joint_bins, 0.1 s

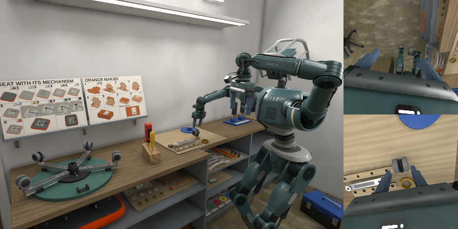R joints 80 95 -91 116 75 -80 90, 338 -488 903, 7 -18 -98, -92 -38 1, 53. L joints 144 38 -120 91 130 -97 44, 431 213 1202, 0 0 -100, 0 -100 0, 110. Torso joints 385. Base. Camera 964 1003 1408, -26 -93 -25, -96 27 1

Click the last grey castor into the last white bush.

125 127 125 126 126 133 129 122 128 128 128 128 128 128 128 255 128 128 128 128
